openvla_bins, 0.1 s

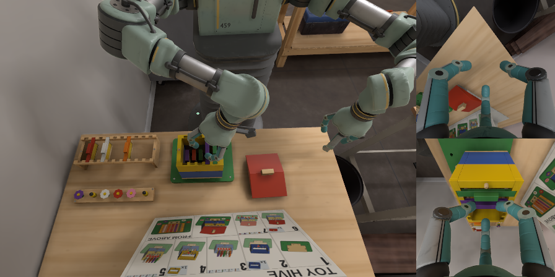R -13 22 593, -36 43 82, -45 69 -56, 37, tips 0 -28 147, 25 15 147, -19 11 145. L 405 1 663, 3 46 89, 98 15 -11, 59, tips 0 38 146, 33 -19 147, -33 -19 147. Base. Camera 705, -3 -46 -89

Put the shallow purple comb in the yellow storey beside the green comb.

128 128 128 128 128 128 71 128 126 128 129 129 128 127 129 128 128 128 128 128 128 128 108 128 128 128 128 128 128 128 128 128 128 128 128
